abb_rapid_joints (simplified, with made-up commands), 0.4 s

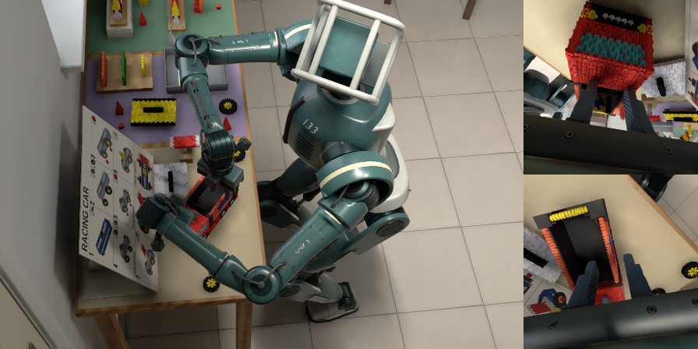R joints 95 5 -89 102 95 -91 51, 343 64 131, 0 0 -100, -72 70 0, 34. L joints 70 32 -65 85 -73 98 99, 438 91 104, -40 -40 -82, 71 -70 0, 34. Torso joints 280. Base. Camera 482 970 1673, -14 -51 -85, -98 22 3
T_ROB_R: MoveAbsJ [94.9,5.0,-88.5,101.9,95.1,-90.8,51.2], v10, fine, tool0;
T_ROB_R: g_MoveTo 34.1;
T_ROB_L: MoveAbsJ [69.8,32.2,-64.9,85.2,-73.3,98.4,99.1], v10, fine, tool0;
T_ROB_L: g_MoveTo 34.2;
Set_torso [280.1];
Set_base [0.0,0.0,0.0];

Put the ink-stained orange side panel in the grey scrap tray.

T_ROB_R: MoveAbsJ [92.3,4.8,-91.0,101.5,92.3,-88.9,51.4], v80, fine, tool0;
T_ROB_L: MoveAbsJ [69.5,32.1,-65.3,85.1,-73.8,98.4,99.1], v10, fine, tool0;
